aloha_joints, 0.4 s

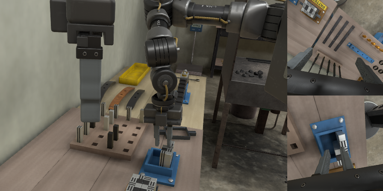R joints 92 34 -117 122 -65 -6 107, 397 -224 93, -9 4 -99, -92 38 10, 26. L joints 127 5 -129 67 -74 48 145, 613 156 406, 0 0 -100, 0 100 0, 110. Torso joints 807. Base. Camera 608 494 537, -17 -91 -36, -98 16 8
[2.224, 0.083, -2.258, 1.162, -1.291, 0.835, 2.536, 1.00, 1.609, 0.592, -2.035, 2.123, -1.138, -0.101, 1.867, 0.24, 0.807, 0.000, 0.000, 0.000]

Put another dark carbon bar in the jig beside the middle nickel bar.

[2.224, 0.084, -2.257, 1.164, -1.291, 0.834, 2.537, 1.00, 1.624, 0.595, -2.028, 2.133, -1.147, -0.087, 1.877, 0.24, 0.807, 0.000, 0.000, 0.000]
